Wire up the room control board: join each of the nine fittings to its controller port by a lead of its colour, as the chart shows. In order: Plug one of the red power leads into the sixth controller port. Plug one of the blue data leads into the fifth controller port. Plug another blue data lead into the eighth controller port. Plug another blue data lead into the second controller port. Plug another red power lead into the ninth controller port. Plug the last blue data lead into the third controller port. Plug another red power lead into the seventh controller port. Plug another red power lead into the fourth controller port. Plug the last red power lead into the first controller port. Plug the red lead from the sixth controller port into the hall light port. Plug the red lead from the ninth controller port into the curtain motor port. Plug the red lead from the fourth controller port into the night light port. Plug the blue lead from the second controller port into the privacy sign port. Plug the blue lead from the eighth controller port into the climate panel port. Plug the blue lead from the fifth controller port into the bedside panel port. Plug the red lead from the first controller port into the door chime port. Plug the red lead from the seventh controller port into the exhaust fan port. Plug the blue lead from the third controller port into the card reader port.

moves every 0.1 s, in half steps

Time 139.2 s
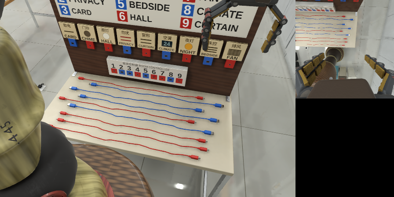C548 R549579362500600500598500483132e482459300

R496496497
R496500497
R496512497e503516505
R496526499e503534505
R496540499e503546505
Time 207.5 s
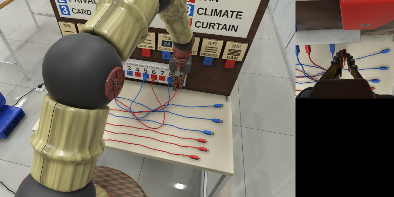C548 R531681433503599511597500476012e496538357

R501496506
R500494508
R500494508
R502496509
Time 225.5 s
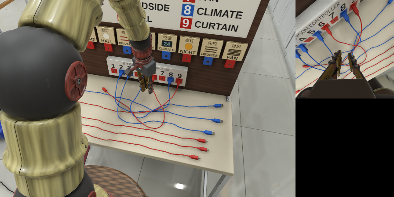C548 R496672418508599508567501425023e474522349

R582500433498536500500
R582500433498536500500
R582502433498536498500
R581500435500538498500
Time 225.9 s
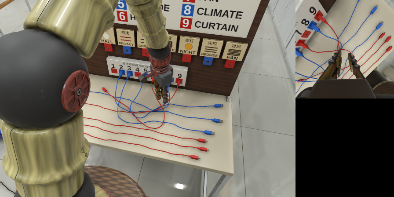C548 R513673404510599505544500410023e482520343

R582502433500538498500
R582502433498536498500
R580502433498536498497
R577504435498538498500
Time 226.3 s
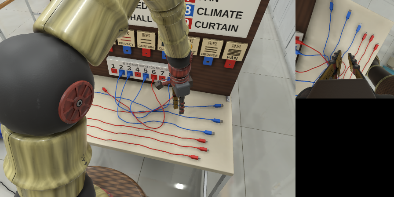C548 R530674390511599503518501402023e491520337

R575508434498538498500
R570518431498536500500
R562530431500536500500
R550544437500532498500
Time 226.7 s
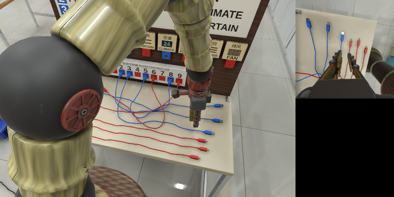C548 R545680376511599499491500400020e501522333

R538550447499526496500
R524552462498520498500
R513546476500512498500
R506534489
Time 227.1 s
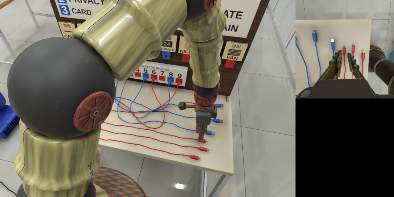C548 R550691369511599498479500402020e508529333

R499522496
hold
hold
hold
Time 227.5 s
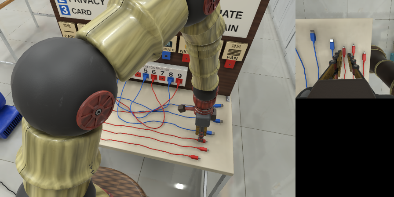C548 R550693369512599498479500402020e509532334

hold
hold
hold
R496496499
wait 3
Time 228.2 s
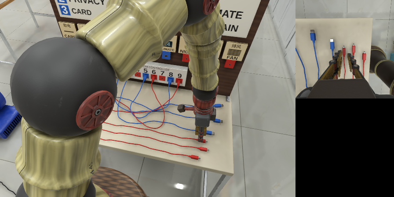C548 R550693369512599498479500402020e509532334

R498502500500502500500
R500508502500504500500
R500516502500504500500
R500520502500504500500
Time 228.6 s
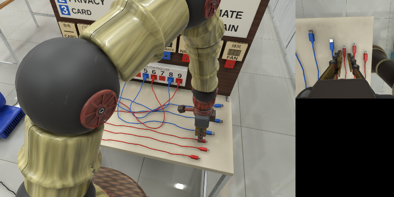C548 R550696370512599497477500403020e510534335

R500520500500504500500
R500520498
R498514498
R498506500
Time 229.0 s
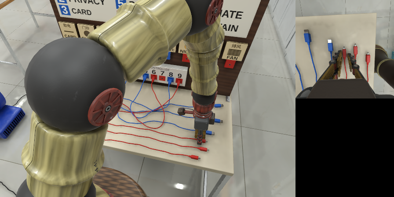C548 R550700370511599497475500403020e511538337

R498500500
hold
hold
R498498500500500500480
hold
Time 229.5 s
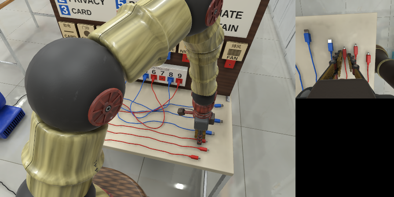C548 R550700370511599497475500403020e512538337

hold
hold
R498496498
hold
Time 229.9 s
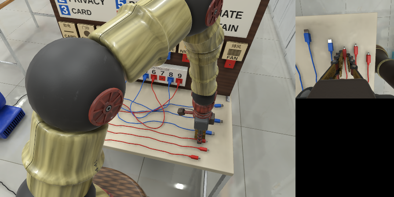C548 R550700370511599497475500403013e512538337

hold
hold
hold
hold
R496490499
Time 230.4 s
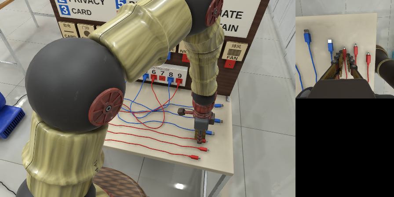C548 R550700370511599497475500403012e512538337

R492480500
R487466501500494498500
R481454504500486500500
R474444507500478500500
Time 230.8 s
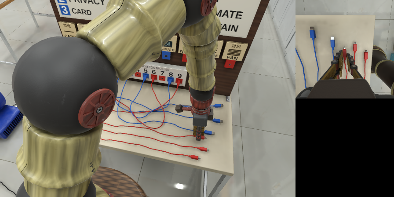C548 R547693371512599498482500402012e508533335

R469440510500470500500
R466446517498466502500
R464456527498464502500
R463468539500462502500
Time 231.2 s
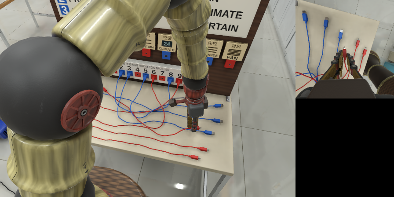C548 R540683375512599500508499400012e501524333

R463476549500462500500
R462480555500462500500
R459484557500462502500
R461484557502462502500
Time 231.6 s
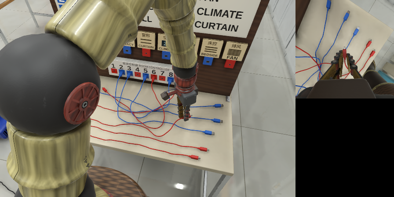C548 R533680388512599503535499406012e496523337

R461484557502462502500
R462484555502462500500
R461484557502462500500
R461484557502462500500
